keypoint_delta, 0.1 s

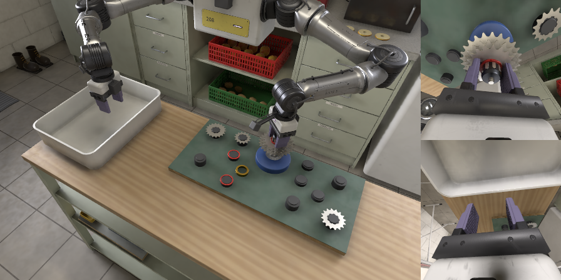R -330 622 769, 0 100 0, 45 0 89, 55. L 220 684 666, 0 100 0, -26 0 97, 42. Base. Camera 813, 0 72 69, 100 0 0

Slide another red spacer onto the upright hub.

R500500500 L500499500490501539510501461 B500500500
